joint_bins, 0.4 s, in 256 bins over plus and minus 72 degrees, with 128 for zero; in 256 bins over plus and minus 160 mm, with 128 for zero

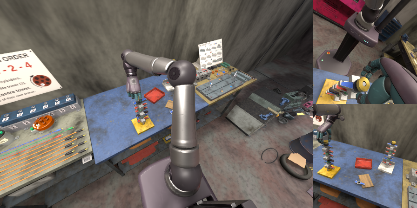R joints 16 45 44 64 -11 113 -146, 505 71 1152, 0 0 -100, -99 13 0, 41, tips 14 18 124, 24 74 125, 6 75 125, -10 41 61, -21 40 55. Torso joints 754. Base. Head -19 48. Camera 17 128 1637, 63 -22 -75, -33 -94 0

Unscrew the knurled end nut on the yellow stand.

140 120 122 138 154 105 165 110 129 128 128 128 128 128 128 128 128 128 127 132 128 127 130 128 128 128 128 128 128
